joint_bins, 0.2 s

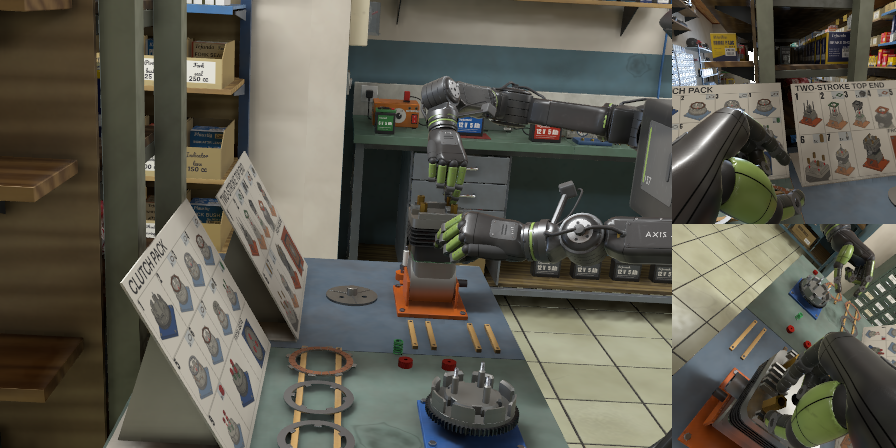R joints 92 28 -83 80 117 -72 -47, 499 -34 222, 0 0 -100, -12 99 0, 10, tips 15 29 125, 16 64 125, 6 43 74, -10 40 66, -21 39 60. L joints 54 83 -66 109 47 -3 74, 539 305 216, 46 -63 -63, -86 -15 -48, 15, tips 15 -26 124, 15 -69 125, 6 -43 74, -10 -40 66, -22 -39 60. Torso joints 460. Base. Camera 733 1591 611, 0 -96 -27, -100 -1 5

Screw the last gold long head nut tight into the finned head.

125 117 133 109 136 104 91 26 128 128 128 128 128 128 128 128 128 128 128 128 128 128 128 129 128 127 128 129 128 127 41 128 128 128 128 128 128 128 128 128 128 128 128 128 128 128 128 128 128 128
